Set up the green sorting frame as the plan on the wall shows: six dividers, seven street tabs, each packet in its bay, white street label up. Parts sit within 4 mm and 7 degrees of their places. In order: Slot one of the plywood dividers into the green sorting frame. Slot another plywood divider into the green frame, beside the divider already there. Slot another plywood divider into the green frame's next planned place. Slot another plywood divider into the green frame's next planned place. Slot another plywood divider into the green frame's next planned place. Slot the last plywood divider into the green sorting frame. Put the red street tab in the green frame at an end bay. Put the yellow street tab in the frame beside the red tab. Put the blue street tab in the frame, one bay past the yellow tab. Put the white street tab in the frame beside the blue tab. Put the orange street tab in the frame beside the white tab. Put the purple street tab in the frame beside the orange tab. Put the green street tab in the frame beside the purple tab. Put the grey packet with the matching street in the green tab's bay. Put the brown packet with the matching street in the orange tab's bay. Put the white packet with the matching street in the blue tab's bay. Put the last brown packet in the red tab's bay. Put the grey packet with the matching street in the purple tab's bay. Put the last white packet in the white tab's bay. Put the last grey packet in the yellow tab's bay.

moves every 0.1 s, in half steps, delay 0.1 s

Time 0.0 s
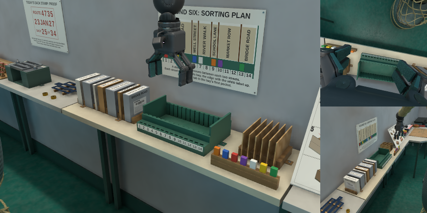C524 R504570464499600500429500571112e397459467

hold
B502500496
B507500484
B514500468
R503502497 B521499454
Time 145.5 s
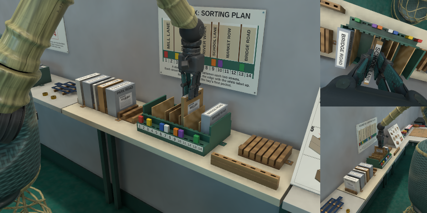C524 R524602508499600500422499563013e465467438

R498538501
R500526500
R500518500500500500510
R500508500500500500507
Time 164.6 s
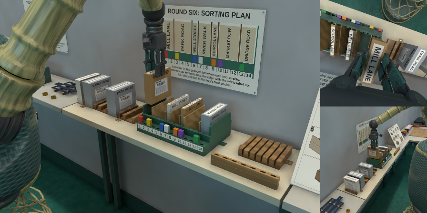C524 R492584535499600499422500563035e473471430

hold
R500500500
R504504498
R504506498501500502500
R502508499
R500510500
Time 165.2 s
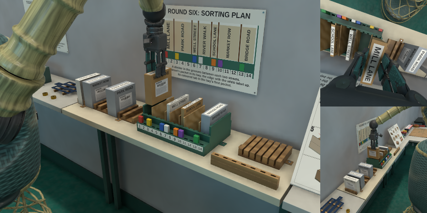C524 R492585535499600500422499563035e474472430

R500510500
R500506500
R499502498
hold
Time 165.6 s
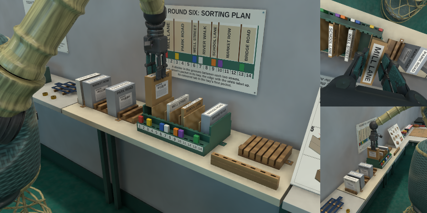C524 R493587535499600500422499563035e474473431

hold
hold
R498508501
R498520501
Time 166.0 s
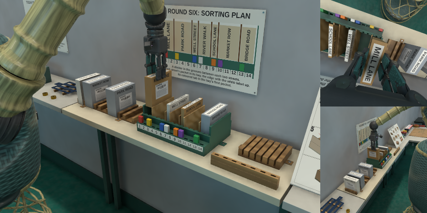C524 R492588534499600500422499563035e474473431

R500538500e514512512
R500552500e518516516
R500564500e516518524
R498564501502500499500e515518526
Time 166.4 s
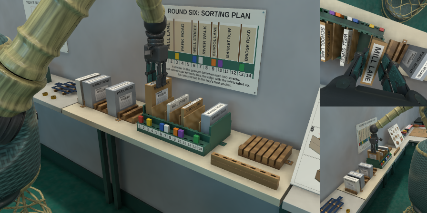C524 R493599534498600500422499563035e477476435

R498554501e512516523
R500538500e507512517
R499524498e506508510
R497516499500500500510e505504507
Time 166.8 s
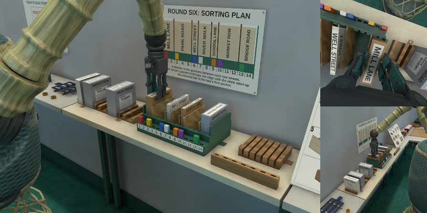C524 R492608534499600500422499563035e479479439

R498508501500500500507
hold
hold
R500498500
R500488500
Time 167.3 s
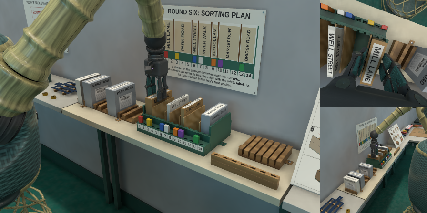C524 R492610534499600500422499563042e480479440

R500478500
R500470500
R497470503
R485480511
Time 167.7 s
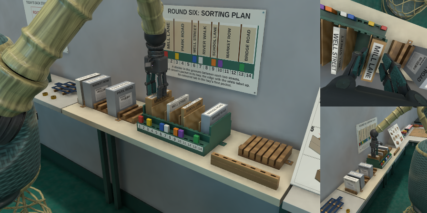C524 R492605534499600500422499563042e479478438

R470490521
R450496536e481494534
R434498549500500500522e477494549
R422500558e468492559
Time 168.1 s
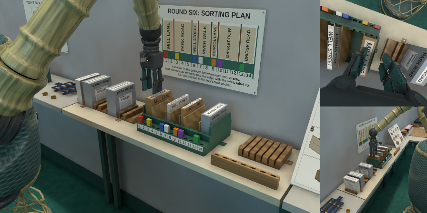C524 R486602539499600500422499563042e475476441

R419500560e463492563
R413500562500500500500e461494564
R417498560e461496564
R416500563e460498564
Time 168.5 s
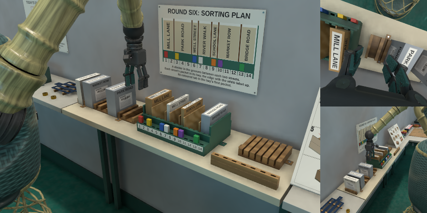C524 R466602553499600500423500563064e465474459

R414500564e459500563
R415500561e458502561
R417500560e457504559
R417500560e455506560
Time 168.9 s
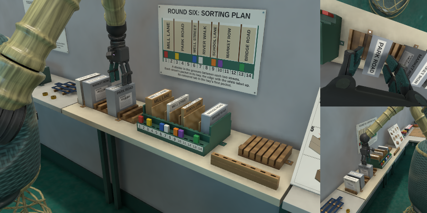C524 R450602565499600499423500563064e458474469

R415500561e455508558
R416500563e453510559
R417500560e454512556
R426500552e457512548
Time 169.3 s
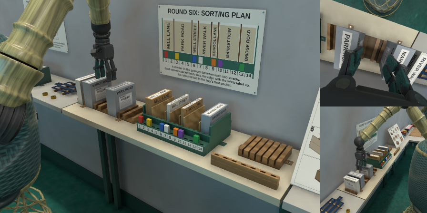C524 R432602579499600499423500563064e447475483

R441502542e464512539
R460504529e477510529
R478508516e490508517
R490506506e497506508
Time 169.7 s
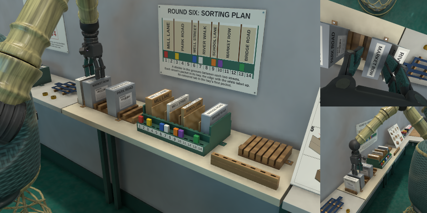C524 R419603589499600499423500563064e439478492

Re499502503
hold
R500500500
hold
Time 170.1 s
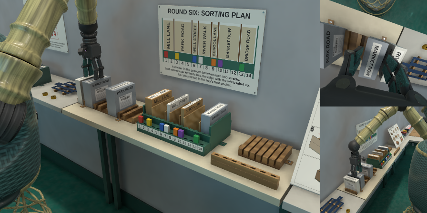C524 R417604590499600500423499563064e438478493

R500500500499500498500
hold
hold
R503508501
R503516501
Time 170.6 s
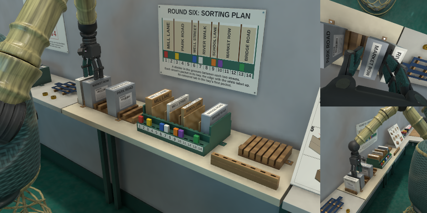C524 R417604590500600500423500563064e437478493

R500520500e516514506
R499520498e522516506
hold
R500502500
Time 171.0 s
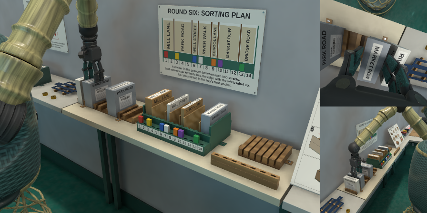C524 R418608590500600499423500563064e440481495

hold
R498500501500500500490
hold
hold
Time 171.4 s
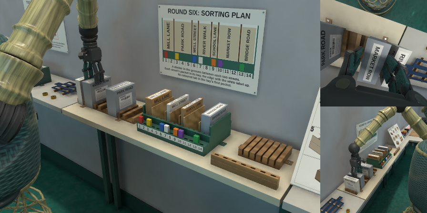C524 R417608590500600500423500563058e440481495

hold
R500494500
R500484500500500500497
R500462500500500500497
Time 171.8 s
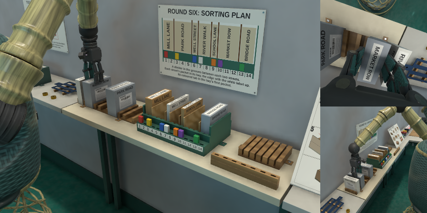C524 R417607590500600499423500563057e440480494

R500436500500500500497
R506414498502500499497e507472460
R511402491500500500497e512470452
R525400481500500500497
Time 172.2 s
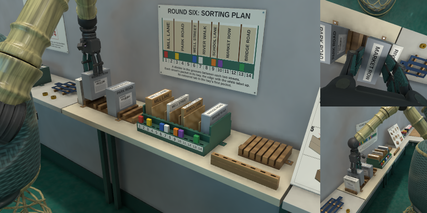C524 R418595590500600500423500563057e440476489

R542410470500500500497
R560432456500500500497
R576456443500500500497e546482427
R584476437500500500497
